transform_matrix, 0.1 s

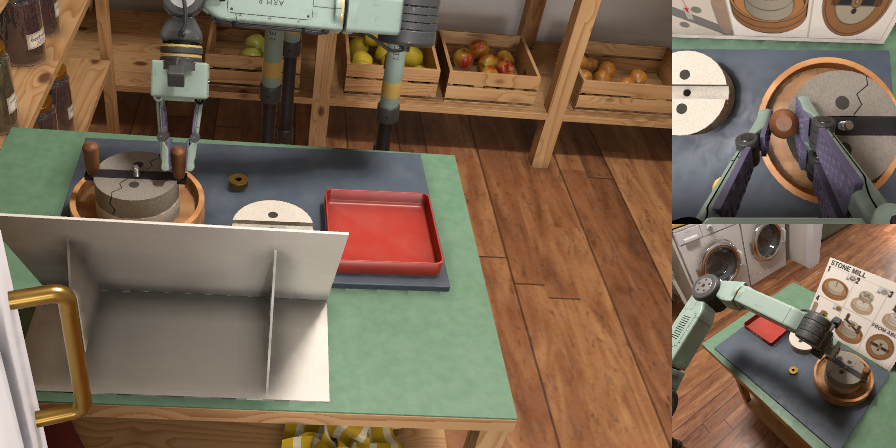R 767 -160 131, 49 10 -86, 20 -98 0, 22. Camera 1773 158 886, -77 -5 -64, -14 99 10
matrix: 0.847 0.195 0.495 0.767 0.169 -0.981 0.098 -0.160 0.504 0.001 -0.863 0.131; gripper: 0.022

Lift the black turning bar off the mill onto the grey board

matrix: 0.848 0.187 0.496 0.766 0.161 -0.982 0.094 -0.160 0.504 0.001 -0.863 0.149; gripper: 0.010
